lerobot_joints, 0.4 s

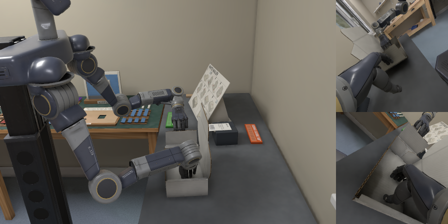R joints 30 31 -54 72 60 -77 -71, 468 -71 17, 1 1 -100, 6 100 1, 58, tips 16 9 124, 21 83 125, 4 82 125, -12 83 122, -28 86 109. L joints 38 38 -28 53 73 -105 -102, 472 224 70, -3 -37 -93, 3 93 -37, 79, tips 15 1 125, 24 -93 125, 6 -95 125, -10 -40 66, -21 -39 60. Torso joints 601. Base. Camera 353 -1031 749, 6 91 -40, 100 -9 -5
{"right_j1.pos": 30.4, "right_j2.pos": 31.0, "right_j3.pos": -54.1, "right_j4.pos": 71.6, "right_j5.pos": 59.7, "right_j6.pos": -76.6, "right_j7.pos": -70.7, "right_grip.pos": 61, "right_thumb_x.pos": 16.3, "right_thumb_y.pos": 9.1, "right_thumb_z.pos": 123.8, "right_index_x.pos": 21.4, "right_index_y.pos": 82.5, "right_index_z.pos": 125.1, "right_middle_x.pos": 4.3, "right_middle_y.pos": 82.3, "right_middle_z.pos": 124.7, "right_ring_x.pos": -12.1, "right_ring_y.pos": 83.4, "right_ring_z.pos": 121.6, "right_little_x.pos": -27.7, "right_little_y.pos": 85.7, "right_little_z.pos": 109.0, "left_j1.pos": 38.5, "left_j2.pos": 37.9, "left_j3.pos": -27.8, "left_j4.pos": 52.8, "left_j5.pos": 73.3, "left_j6.pos": -104.9, "left_j7.pos": -101.5, "left_grip.pos": 83, "left_thumb_x.pos": 15.5, "left_thumb_y.pos": 0.6, "left_thumb_z.pos": 124.6, "left_index_x.pos": 23.5, "left_index_y.pos": -92.7, "left_index_z.pos": 125.4, "left_middle_x.pos": 6.0, "left_middle_y.pos": -94.8, "left_middle_z.pos": 125.3, "left_ring_x.pos": -9.8, "left_ring_y.pos": -40.0, "left_ring_z.pos": 66.5, "left_little_x.pos": -20.7, "left_little_y.pos": -38.8, "left_little_z.pos": 59.7, "t1.pos": 601.4, "forward.pos": 0.0, "left.pos": 0.0, "turn_left.pos": 0.0}

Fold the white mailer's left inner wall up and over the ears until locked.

{"right_j1.pos": 30.5, "right_j2.pos": 30.0, "right_j3.pos": -53.9, "right_j4.pos": 68.8, "right_j5.pos": 60.5, "right_j6.pos": -75.0, "right_j7.pos": -73.8, "right_grip.pos": 58, "right_thumb_x.pos": 15.2, "right_thumb_y.pos": 11.6, "right_thumb_z.pos": 124.5, "right_index_x.pos": 21.1, "right_index_y.pos": 81.5, "right_index_z.pos": 125.1, "right_middle_x.pos": 4.3, "right_middle_y.pos": 81.5, "right_middle_z.pos": 124.9, "right_ring_x.pos": -12.1, "right_ring_y.pos": 83.6, "right_ring_z.pos": 121.6, "right_little_x.pos": -27.9, "right_little_y.pos": 85.7, "right_little_z.pos": 108.9, "left_j1.pos": 35.1, "left_j2.pos": 35.8, "left_j3.pos": -24.9, "left_j4.pos": 50.7, "left_j5.pos": 79.3, "left_j6.pos": -104.7, "left_j7.pos": -101.7, "left_grip.pos": 50, "left_thumb_x.pos": 15.5, "left_thumb_y.pos": -22.3, "left_thumb_z.pos": 124.3, "left_index_x.pos": 23.5, "left_index_y.pos": -82.5, "left_index_z.pos": 125.9, "left_middle_x.pos": 6.0, "left_middle_y.pos": -82.7, "left_middle_z.pos": 124.8, "left_ring_x.pos": -9.8, "left_ring_y.pos": -40.0, "left_ring_z.pos": 63.5, "left_little_x.pos": -20.7, "left_little_y.pos": -38.8, "left_little_z.pos": 57.2, "t1.pos": 600.0, "forward.pos": 0.0, "left.pos": 0.0, "turn_left.pos": 0.0}
